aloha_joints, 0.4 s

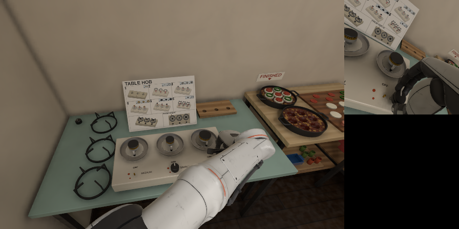R joints 59 -11 126 24 49 -78, 381 -325 124, 0 -1 -100, 96 -28 0, 29, tips 21 42 177, 34 92 178, 8 92 177, -15 61 79, -31 59 72. Torso joints 373. Base. Camera 9 -21 762, 73 -15 -67, -21 -98 0
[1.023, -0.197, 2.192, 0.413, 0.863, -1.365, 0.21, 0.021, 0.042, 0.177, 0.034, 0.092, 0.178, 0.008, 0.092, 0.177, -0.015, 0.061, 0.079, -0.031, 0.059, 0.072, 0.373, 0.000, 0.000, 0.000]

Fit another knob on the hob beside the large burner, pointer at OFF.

[1.001, -0.232, 2.221, 0.394, 0.848, -1.307, 0.10, 0.023, 0.055, 0.174, 0.033, 0.084, 0.176, 0.009, 0.088, 0.176, -0.015, 0.061, 0.079, -0.030, 0.059, 0.073, 0.373, 0.000, 0.000, 0.000]
